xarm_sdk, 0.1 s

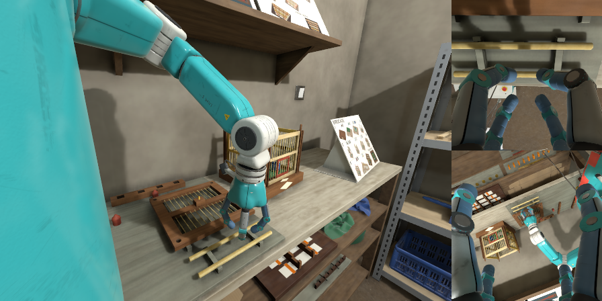R 368 -202 435, -15 62 -77, -39 68 62, 126, tips 0 -73 123, 72 0 123, 0 72 123, -72 0 123. L 356 332 81, -1 11 -99, 71 70 7, 34, tips 0 24 123, 24 0 123, 0 -24 123, -24 0 123. Base. Head 55 16. Camera 130 77 356, 55 79 -28, 82 -57 0
right.set_servo_cartesian([368.2, -202.5, 434.8, 141.0, 8.1, -156.4])
right.set_gripper_position(850)
right.move_thumb(0.0, -72.6, 123.2)
right.move_index(72.4, 0.0, 123.3)
right.move_middle(0.0, 72.4, 123.3)
right.move_ring(-72.4, 0.0, 123.3)
left.set_servo_cartesian([355.7, 331.8, 81.4, 175.9, -4.8, 135.2])
left.set_gripper_position(230)
left.move_thumb(0.0, 23.7, 123.1)
left.move_index(24.0, 0.0, 122.9)
left.move_middle(0.0, -23.8, 123.1)
left.move_ring(-23.7, 0.0, 123.0)
base.move(0.0, 0.0, 0.0)
head.move(55.0, 16.1)

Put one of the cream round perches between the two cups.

right.set_servo_cartesian([368.5, -202.5, 434.7, 141.0, 8.1, -156.4])
right.move_thumb(0.0, -72.5, 123.2)
right.move_middle(0.0, 72.3, 123.3)
left.set_servo_cartesian([341.4, 330.3, 58.0, 179.8, -1.0, 134.5])
left.set_gripper_position(231)
left.move_thumb(0.0, 23.6, 123.0)
left.move_index(24.1, 0.0, 122.8)
left.move_middle(0.0, -23.6, 123.0)
left.move_ring(-23.6, 0.0, 123.0)
base.move(-0.1, 0.0, 0.0)
